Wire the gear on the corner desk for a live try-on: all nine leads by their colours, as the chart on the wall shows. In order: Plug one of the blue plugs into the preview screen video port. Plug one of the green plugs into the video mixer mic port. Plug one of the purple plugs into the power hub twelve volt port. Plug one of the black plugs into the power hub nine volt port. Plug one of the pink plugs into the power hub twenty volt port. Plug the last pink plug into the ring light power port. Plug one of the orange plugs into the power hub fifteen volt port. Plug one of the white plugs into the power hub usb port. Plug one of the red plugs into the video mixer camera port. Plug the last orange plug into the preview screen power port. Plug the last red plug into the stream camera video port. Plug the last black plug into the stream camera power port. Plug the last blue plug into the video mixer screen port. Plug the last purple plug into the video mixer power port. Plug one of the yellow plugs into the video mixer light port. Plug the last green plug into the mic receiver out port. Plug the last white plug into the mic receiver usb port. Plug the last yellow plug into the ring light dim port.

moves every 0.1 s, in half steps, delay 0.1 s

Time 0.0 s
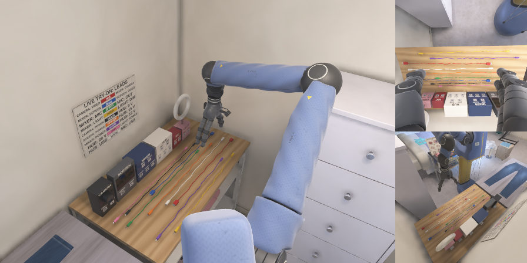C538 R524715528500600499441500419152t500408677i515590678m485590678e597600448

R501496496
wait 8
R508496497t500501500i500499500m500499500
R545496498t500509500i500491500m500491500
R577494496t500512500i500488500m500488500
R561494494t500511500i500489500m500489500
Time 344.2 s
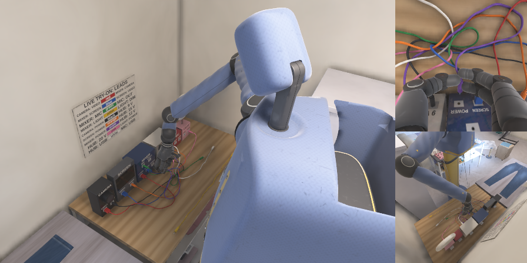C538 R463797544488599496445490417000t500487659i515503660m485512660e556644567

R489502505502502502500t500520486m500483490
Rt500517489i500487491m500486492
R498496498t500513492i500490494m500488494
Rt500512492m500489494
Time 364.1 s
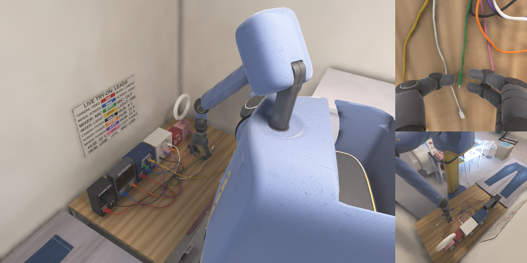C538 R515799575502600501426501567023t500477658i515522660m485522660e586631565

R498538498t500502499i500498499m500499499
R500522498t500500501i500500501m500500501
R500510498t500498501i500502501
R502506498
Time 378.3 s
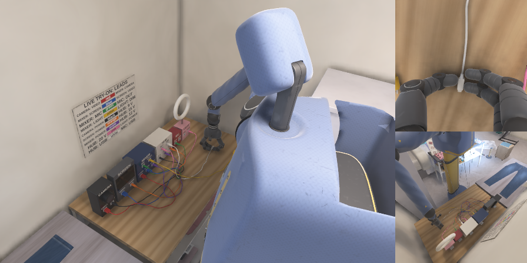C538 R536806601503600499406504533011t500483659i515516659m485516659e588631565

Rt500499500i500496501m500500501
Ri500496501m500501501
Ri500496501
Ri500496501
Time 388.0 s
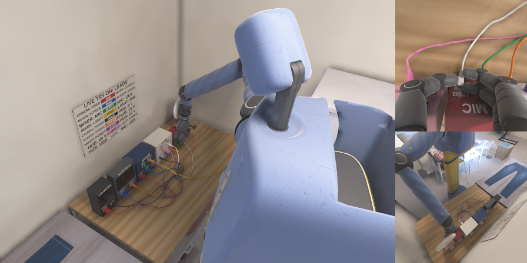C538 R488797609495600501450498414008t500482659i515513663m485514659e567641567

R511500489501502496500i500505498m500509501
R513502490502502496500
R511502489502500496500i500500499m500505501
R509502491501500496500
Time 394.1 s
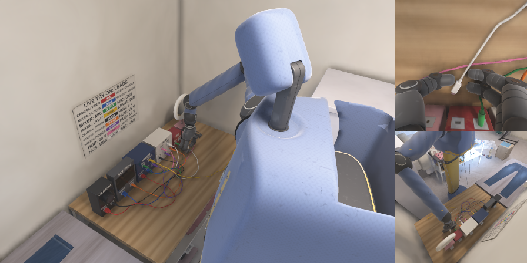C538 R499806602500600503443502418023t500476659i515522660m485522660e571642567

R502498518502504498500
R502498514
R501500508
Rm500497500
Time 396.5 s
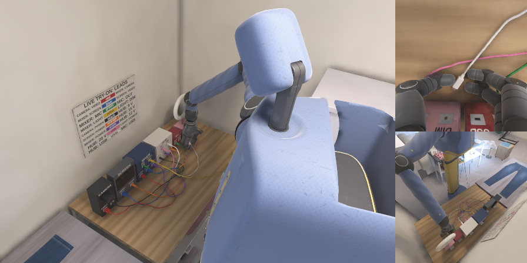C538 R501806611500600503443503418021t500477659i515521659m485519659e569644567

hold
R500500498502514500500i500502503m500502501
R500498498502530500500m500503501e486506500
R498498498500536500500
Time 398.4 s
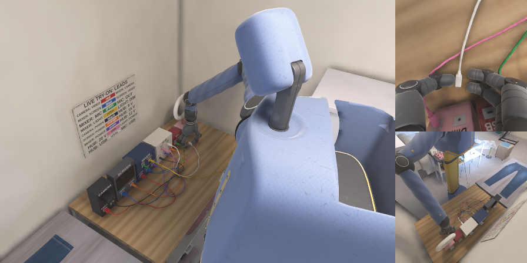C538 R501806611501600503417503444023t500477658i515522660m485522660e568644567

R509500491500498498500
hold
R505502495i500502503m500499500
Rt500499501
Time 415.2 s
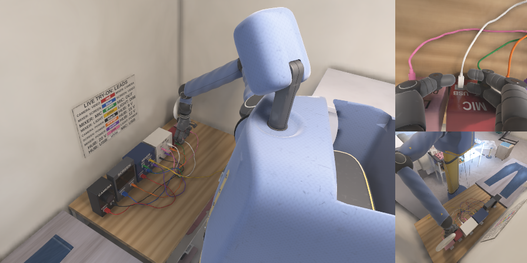C538 R491793608496600499448497415026t500475659i515523660m485524660e573638567

R572480477500534500500t500501500i500499500
R577492480500536498500m500498500
R577498482500536498500
R575498482500536500500
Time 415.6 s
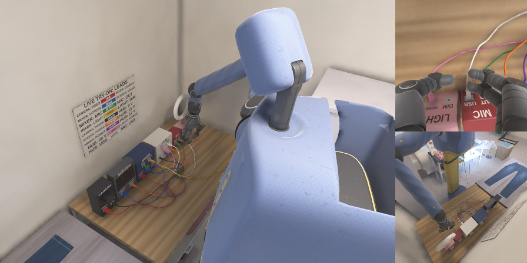C538 R504790604496600500431498428025t500476659i515523660m485523660e582632566

R579496482500536500500
R579496482500536500500
R579496482498536500500
R579496482498536498500
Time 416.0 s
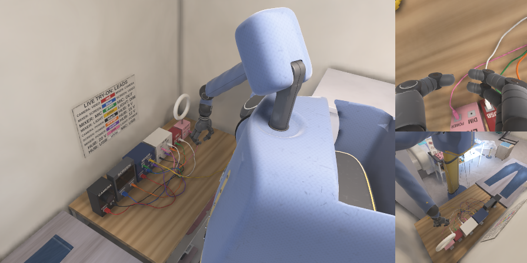C538 R520790601497600502414498449024t500476659i515523660m485523660e592625564

R579496484500536498500
R577498484500536500500
R579496484500536500500e534484490
R579496480498536498500
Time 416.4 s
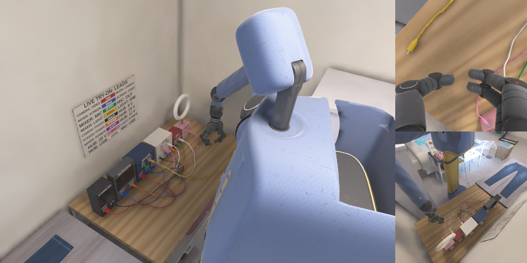C538 R537790598498600502403499474024t500476659i515523660m485523660e600619562

R577496482500536500500
R579498482500536498500
R577496482498536498500
R575498482498536500500
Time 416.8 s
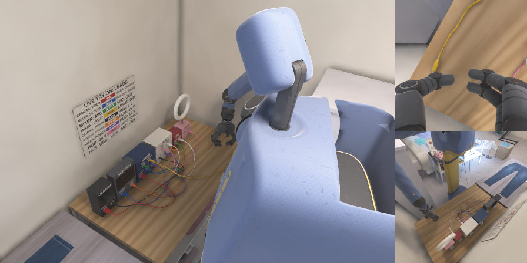C538 R554790594500600502400500501024t500476659i515523660m485523660e608613559

R567512482500534500500
R555524483500530500500
R530530490500520500500
R509530495500510500500
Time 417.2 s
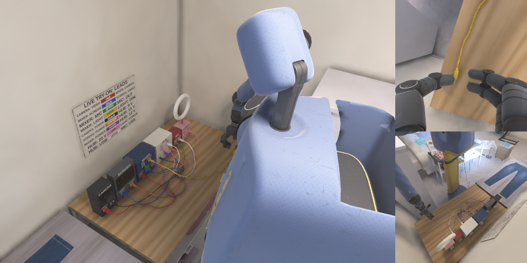C538 R568793591501600502403500526024t500476659i515523660m485523660e611610557

R501524496
R500514498500502498500
hold
hold
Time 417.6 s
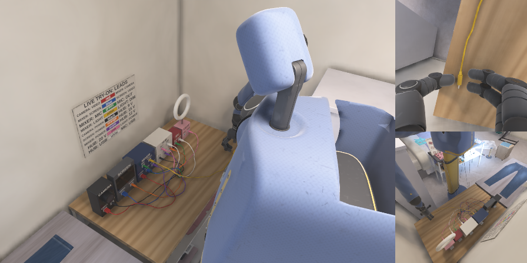C538 R569799590501600502405501531024t500476659i515523660m485523660e608613559

hold
hold
R502518498
R504538499t500503499i500497499m500497499
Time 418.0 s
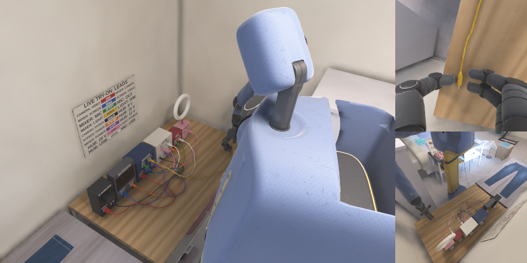C538 R569799590502600502405501531024t500476659i515523660m485523660e608614559

R502538498t500500499i500499500m500499500
R500522500t500504498i500496499m500496499
R498512498t500500501i500500501m500500501
R501506496t500500501
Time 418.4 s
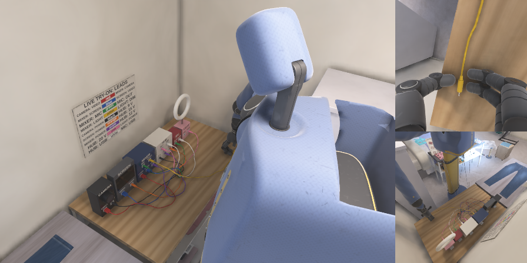C538 R569806591502600501405501531021t500477658i515521659m485521660e604618561

R505506495i500502502m500502501
Rt500498501i500502502m500502501
Ri500502502m500502501
R502506496t500497502i500503503
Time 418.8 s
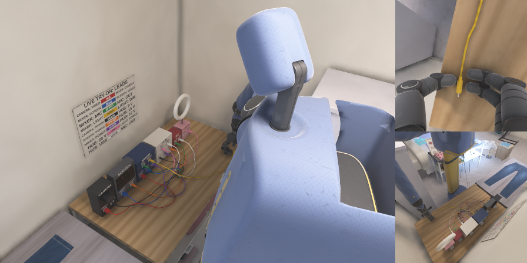C538 R569806591501600502405500531019t500479657i515520659m485520659e603619561

Rt500502501i500498502m500498501
R502502496t500504501i500497501m500496501
R502500496
Rt500504501i500496501m500496501
Rt500503501i500496501m500496501
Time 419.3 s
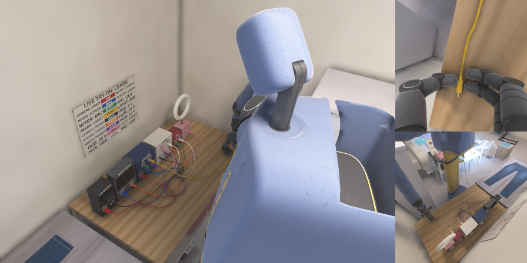C538 R569806591501600502405501531013t500482658i515518659m485517660e603619561

Rt500503501i500496501m500496501
Rt500503500i500496501m500495500
Rt500503500i500496501m500495500
Rt500498500i500496500m500501500
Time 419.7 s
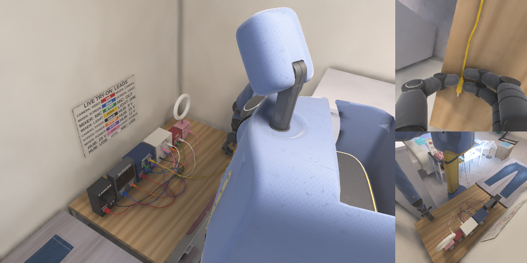C538 R569806591501600502405501531006t500485659i515513660m485513660e603618561

Ri500495500m500501500
Ri500495500
hold
Ri500496501
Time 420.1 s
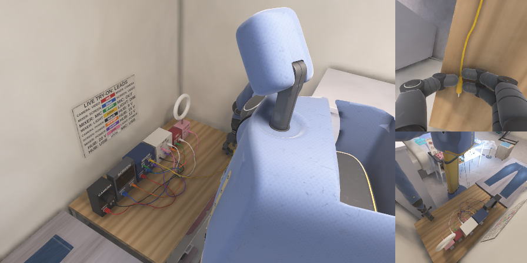C538 R569806591501600502405501531005t500483658i515509659m485513660e603619561

Ri500496501
Ri500496501
Ri500496500
Rt500502500i500500499m500499500
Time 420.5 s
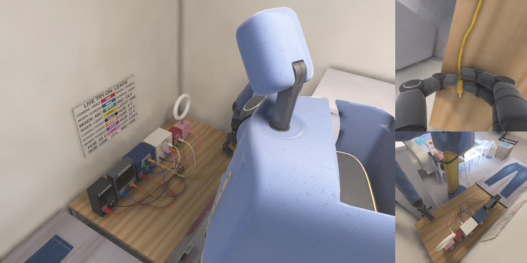C538 R569806591501600502405501531004t500483658i515506660m485513660e603619561

Rt500504499i500499499m500497499
R504500497t500505499
R502494496
R502488496
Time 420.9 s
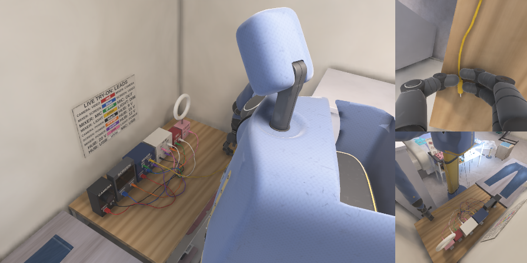C538 R569806590501600502405501531002t500485658i515506659m485513660e604618561

R502482498
R500476498t500502499m500497499
R501474496t500501499i500499500
R500474498
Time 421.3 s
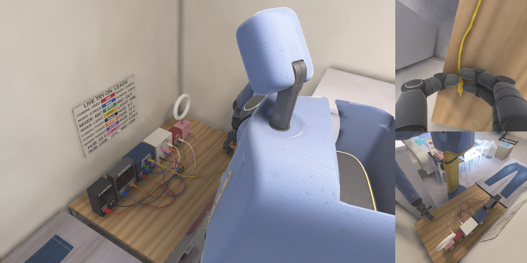C538 R569803590501600502405501531002t500485658i515506659m485514660e605616560

R502484498
hold
R500498498
hold
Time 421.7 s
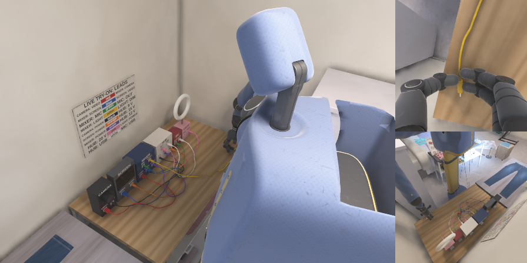C538 R570800590502600502405501531003t500484658i515507660m485513660e607614559

R500494498500498500500t500503499i500498499e502512500
R498478498500496500500t500506497i500495497m500494497e506498497
R492460501500492500500t500510495i500492496m500491496e511488495
R485446504500482498500t500511494i500491495m500490495e517484492
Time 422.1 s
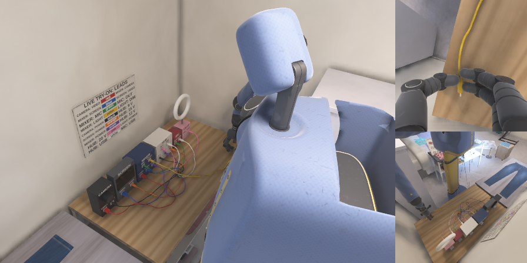C538 R569797591502600502404501528001t500486658i515505659m485513660e610613558

R470436510502472498500t500512493i500491495m500489494
R460440513501466496500
R449446518501464496500t500513492i500490494m500487493
R437460520502462496500t500516490i500488493m500485492
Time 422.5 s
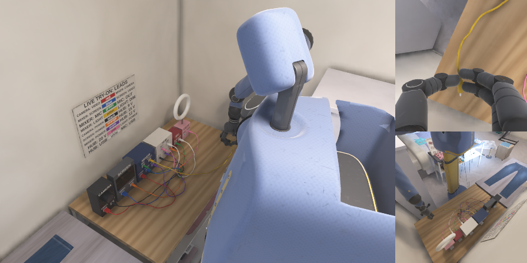C538 R562786593503600503400503508000t500487658i515504659m485512660e613609556

R431472521502462496500t500518488i500486491m500483490
R427482521502462496500t500520486i500484490m500481489
R425488520502464498500t500522485i500483489m500479488
R425496518502464498500i500483488
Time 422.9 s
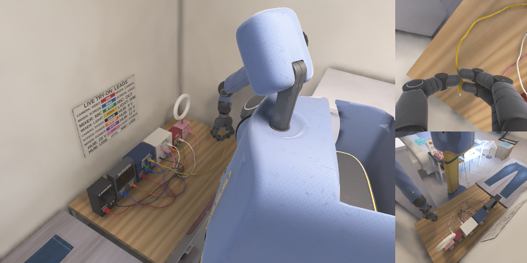C538 R545781599504600505403505477000t500487658i515503659m485512660e607613559

R427500521504462499500t500521486i500483489m500480489
R426504523504462499500t500518488i500486491m500483491
R429508521504464499500t500515490i500488492m500485492
R431518521504464499500t500518488i500486491m500483491
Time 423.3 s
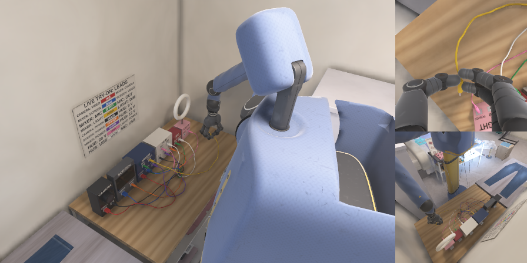C538 R531782604503600508411506454000t500487658i515503660m485512661e600618562

R435526522504462499500t500520486i500484489m500481489
R441536523506462499500t500522485i500483488m500480488
R445544523506462499500t500523483i500482487m500479487
R449546522506464501500
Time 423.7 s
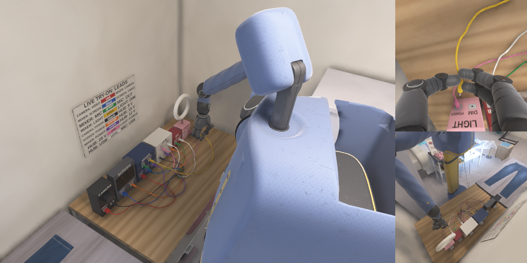C538 R517789609502599511428509432000t500487658i515503660m485512661e590627565

R451540522504468501500
R459526519504478501500
R468514516504488501500
R480504512502494500500t500522485i500483488m500480488
